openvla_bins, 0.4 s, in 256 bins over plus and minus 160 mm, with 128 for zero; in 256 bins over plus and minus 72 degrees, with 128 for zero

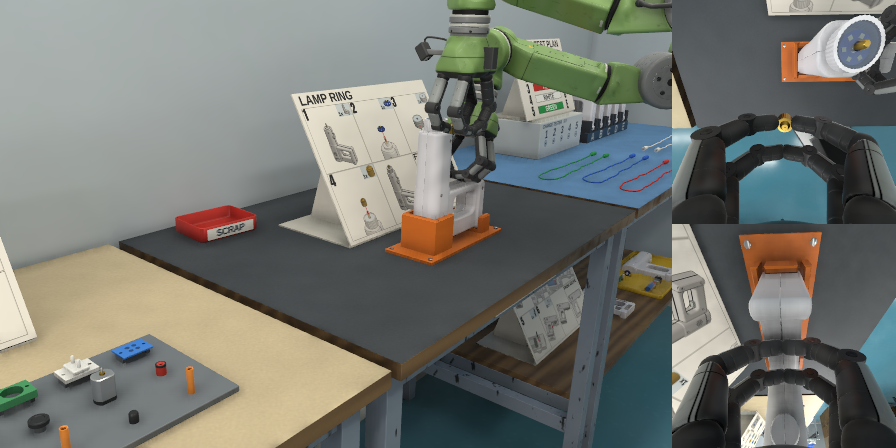R 225 -79 1168, -26 97 2, 74 21 -63, 0, tips 18 -6 129, 18 5 129, -18 6 131, -18 -6 130. L 194 -139 979, -2 95 31, 69 -21 69, 10, tips 18 14 130, 18 -13 130, -18 -6 131, -18 5 131. Base. Camera 399, 1 -95 -31

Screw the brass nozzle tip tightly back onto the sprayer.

128 128 128 128 128 128 0 128 128 128 128 128 128 128 128 128 128 128 128 140 88 174 128 98 118 0 128 128 128 128 128 128 128 128 128 128 128 128 128 128 128
